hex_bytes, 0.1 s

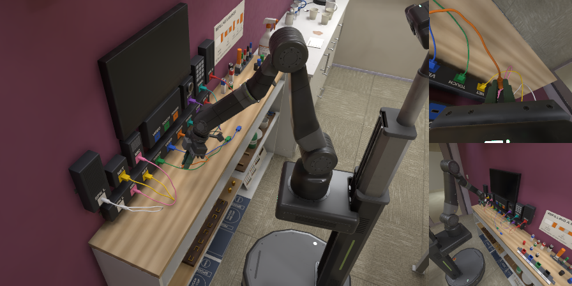R -109 957 937, -39 91 -16, 38 0 -92, 11. Base. Camera 1113, 0 67 74, 100 0 0

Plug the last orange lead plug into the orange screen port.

7F47547048538008B7FFE800800800
